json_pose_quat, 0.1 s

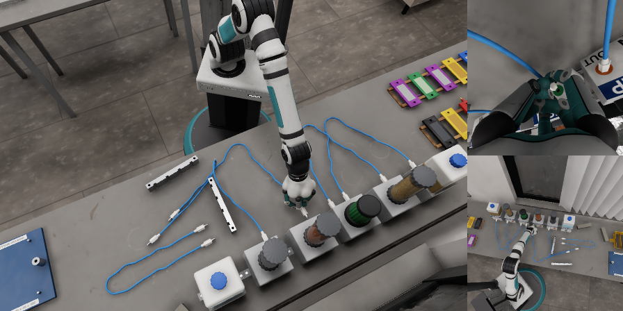R 574 369 42, 34 26 -90, 71 55 43, 23, tips 0 25 107, 9 0 143, -15 -19 78, 4 -9 125, -9 0 142. Base. Camera 930 208 1097, -42 -9 -90, -21 98 0
{"arm": {"position": [0.574, 0.369, 0.042], "rotation": [0.097, 0.430, 0.875, 0.198], "gripper": 0.023, "thumb": [0.000, 0.025, 0.107], "index": [0.009, 0.000, 0.143], "middle": [-0.015, -0.019, 0.078], "ring": [0.004, -0.009, 0.125], "little": [-0.009, 0.000, 0.142]}, "base": [0.000, 0.000, 0.000]}

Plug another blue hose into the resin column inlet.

{"arm": {"position": [0.579, 0.372, 0.044], "rotation": [0.088, 0.428, 0.880, 0.188], "gripper": 0.030, "thumb": [0.000, 0.028, 0.100], "index": [-0.011, 0.002, 0.128], "middle": [-0.013, -0.017, 0.093], "ring": [0.012, -0.016, 0.110], "little": [0.012, 0.002, 0.128]}}
